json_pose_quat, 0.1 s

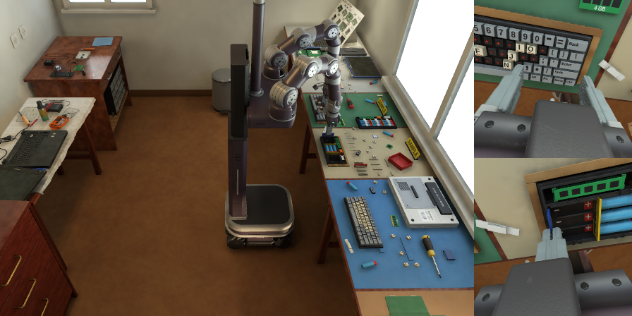R 384 45 58, 0 0 -100, 0 -100 0, 2. L 405 276 96, -1 0 -100, -2 -100 0, 80. Base. Camera -189 -1735 1435, 2 75 -66, 100 -2 0
{"right": {"position": [0.384, 0.045, 0.058], "rotation": [0.000, 1.000, 0.001, 0.000], "gripper": 0.002}, "left": {"position": [0.405, 0.276, 0.096], "rotation": [0.002, 1.000, -0.011, -0.005], "gripper": 0.080}, "base": [0.000, 0.000, 0.000]}

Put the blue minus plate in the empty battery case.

{"right": {"position": [0.384, 0.045, 0.054], "gripper": 0.000}, "left": {"rotation": [0.001, 1.000, -0.011, -0.005]}}
